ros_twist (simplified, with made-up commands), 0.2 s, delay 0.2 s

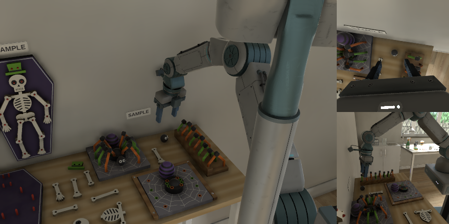R 683 147 130, 16 10 -98, 46 -89 -1, 64. Base. Camera -430 365 846, 83 -17 -52, -18 -98 2

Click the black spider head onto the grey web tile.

twist: {linear: {x: 0.002, y: 0.001, z: -0.111}, angular: {x: 0.00, y: 0.00, z: 0.00}}
gripper: {position: 0.064}
cmd_vel: {linear: {x: 0.000, y: 0.000}, angular: {z: 0.00}}
